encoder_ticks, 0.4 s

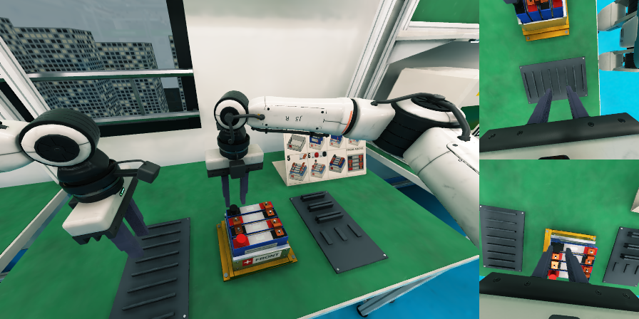R joints 101 23 -92 94 -81 91 -111, 457 -69 162, 1 0 -100, 3 -100 0, 33. L joints 109 44 -99 118 104 -87 -16, 383 163 166, 0 0 -100, -100 -2 0, 38. Torso joints 334. Base. Camera 156 -18 520, 80 -17 -58, -21 -98 0
3192,2312,997,3118,1131,3084,787,33,3289,2550,920,3389,3233,1054,1862,38,334,0,0,2048

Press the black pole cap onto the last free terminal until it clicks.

3241,2394,1011,3144,1172,3127,737,64,3289,2551,920,3389,3233,1054,1862,38,334,0,0,2048
